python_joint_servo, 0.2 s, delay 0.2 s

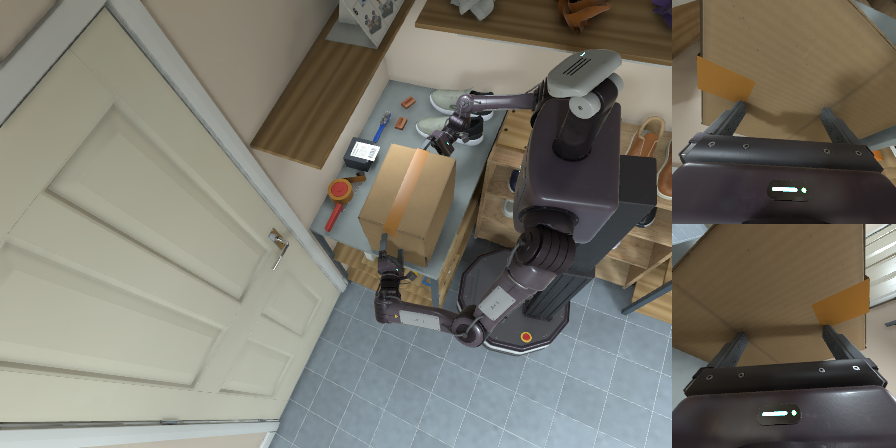R joints -6 39 -1 74 -65 36 111, 447 -239 1005, 46 88 -14, 41 -7 91, 110. L joints 25 35 -35 58 -66 40 111, 501 119 1004, 17 -97 -15, -42 7 -91, 110. Torso joints 930. Base. Camera 235 631 2394, 32 -35 -88, -94 -27 -23
right.servo_j([-0.105, 0.674, -0.015, 1.297, -1.142, 0.627, 1.941])
right.gripper.move(0.110)
left.servo_j([0.437, 0.602, -0.612, 1.015, -1.146, 0.695, 1.931])
left.gripper.move(0.110)
torso.move(0.930)
base.move(0.000, 0.000, 0.000)

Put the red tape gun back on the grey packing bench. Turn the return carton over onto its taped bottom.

right.servo_j([-0.135, 0.675, 0.011, 1.366, -1.126, 0.633, 1.897])
left.servo_j([0.398, 0.614, -0.572, 1.098, -1.125, 0.703, 1.896])
